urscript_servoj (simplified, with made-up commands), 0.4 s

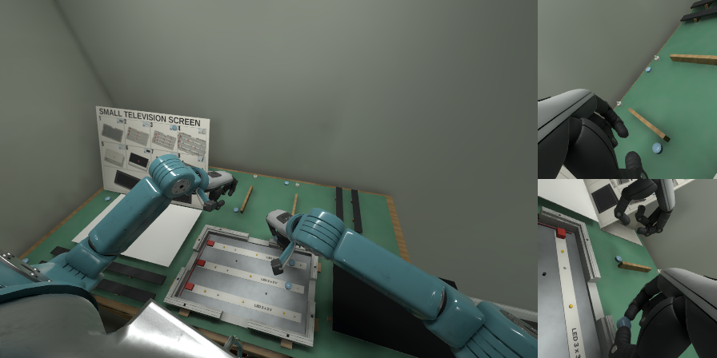R joints 57 5 -77 101 29 -70 34, 399 132 60, 4 3 -100, 60 80 5, 3, tips 18 33 106, 18 59 108, 6 44 67. L joints 6 40 2 130 32 -83 21, 434 320 93, 5 0 -100, -100 5 -5, 12, tips 17 -28 106, 18 -66 108, 6 -43 74. Torso joints 313. Base. Head 25 44. Camera 141 35 553, 65 31 -69, 43 -90 0
right: servoj([1.0030, 0.0926, -1.3518, 1.7572, 0.5136, -1.2171, 0.6009])
right: rq_move(246)
right: set_thumb([0.018, 0.033, 0.106])
right: set_index([0.018, 0.059, 0.108])
right: set_middle([0.006, 0.044, 0.067])
left: servoj([0.0970, 0.6942, 0.0381, 2.2762, 0.5596, -1.4432, 0.3579])
left: rq_move(223)
left: set_thumb([0.017, -0.028, 0.106])
left: set_index([0.018, -0.066, 0.108])
left: set_middle([0.006, -0.043, 0.074])
set_torso([0.313])
set_base([0.000, 0.000, 0.0000])
set_head([0.4444, 0.7634])

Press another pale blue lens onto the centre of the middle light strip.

right: servoj([0.9531, 0.0570, -1.4580, 1.8514, 0.5552, -1.1816, 0.4806])
right: rq_move(255)
right: set_thumb([0.018, 0.038, 0.103])
right: set_index([0.020, 0.053, 0.105])
right: set_middle([0.006, 0.044, 0.064])
left: servoj([0.0964, 0.6936, 0.0371, 2.2750, 0.5585, -1.4422, 0.3575])
left: rq_move(222)
left: set_middle([0.006, -0.043, 0.075])
set_base([0.000, 0.000, 0.0002])
